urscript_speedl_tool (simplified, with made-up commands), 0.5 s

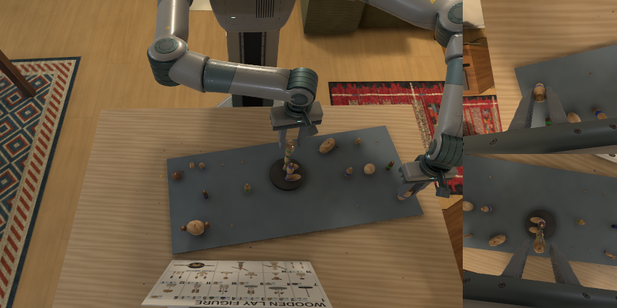R 127 897 523, 0 100 0, -99 0 -13, 44. L 483 1016 409, 0 100 0, -100 0 -7, 26. Base. Camera 1089, -5 88 48, 100 6 0

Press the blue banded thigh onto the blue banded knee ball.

right: speedl(in_tool([-0.010, 0.080, -0.058, 0.00, 0.00, 0.00]), a=5)
right: rq_move(207)
left: speedl(in_tool([-0.038, 0.147, -0.063, 0.00, 0.00, -0.05]), a=5)
left: rq_move(255)
set_base([0.000, 0.000, 0.000])
